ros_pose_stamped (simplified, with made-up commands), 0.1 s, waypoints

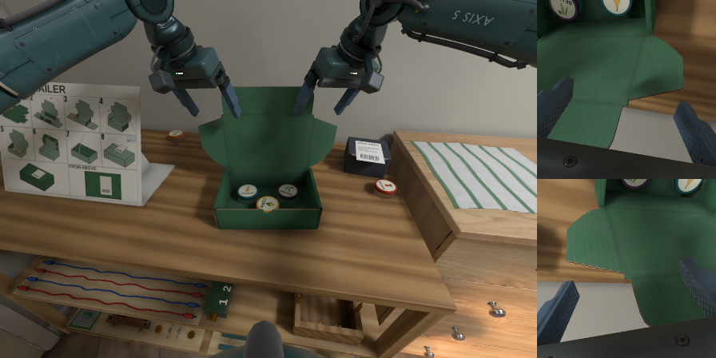R 587 -123 242, 35 27 -90, -37 92 13, 99. L 580 108 243, 34 -26 -91, 38 92 -12, 99. Base. Head -1 39. Camera 115 -2 422, 78 -1 -62, -2 -100 0
right_pose: {position: {x: 0.5865, y: -0.1226, z: 0.2418}, orientation: {x: -0.171, y: 0.959, z: 0.103, w: 0.201}}
right_gripper: {position: 0.0988}
left_pose: {position: {x: 0.5797, y: 0.1080, z: 0.2428}, orientation: {x: 0.177, y: 0.960, z: -0.099, w: 0.193}}
left_gripper: {position: 0.0987}
base: {forward: 0.0000, left: 0.0000, turn_left: 0.000}
head: {pan: -0.018, tilt: 0.675}

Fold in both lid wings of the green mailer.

right_pose: {position: {x: 0.5859, y: -0.1231, z: 0.2419}, orientation: {x: -0.169, y: 0.959, z: 0.103, w: 0.202}}
left_pose: {position: {x: 0.5873, y: 0.1076, z: 0.2423}, orientation: {x: 0.179, y: 0.958, z: -0.100, w: 0.199}}
base: {forward: 0.0000, left: 0.0001, turn_left: 0.000}
head: {pan: -0.015, tilt: 0.674}
